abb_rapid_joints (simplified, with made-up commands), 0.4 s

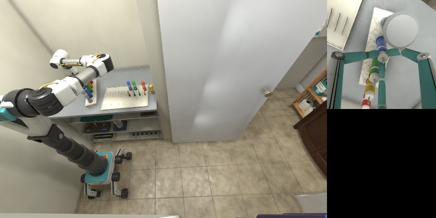R joints 79 29 -89 113 80 -89 -6, 504 -21 162, 0 1 -100, 1 100 1, 18, tips 0 -11 197, 14 10 198, -14 10 199. Torso joints 478. Base. Camera -408 -776 998, 59 6 -81, -2 -100 -9
MoveAbsJ [79.3,29.5,-89.0,113.3,79.6,-89.4,-5.8], v10, fine, tool0;
g_MoveTo 17.6;
Set_thumb [0.0,-11.4,196.8];
Set_index [14.1,9.7,198.3];
Set_middle [-14.0,9.6,198.7];
Set_torso [477.7];
Set_base [0.0,0.0,0.0];

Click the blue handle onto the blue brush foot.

MoveAbsJ [79.4,29.2,-89.2,113.2,79.7,-89.8,-5.7], v10, fine, tool0;
g_MoveTo 24.3;
Set_thumb [0.0,-15.6,197.2];
Set_index [17.3,11.6,199.0];
Set_middle [-17.3,11.3,199.2];
Set_base [-0.1,0.0,0.0];
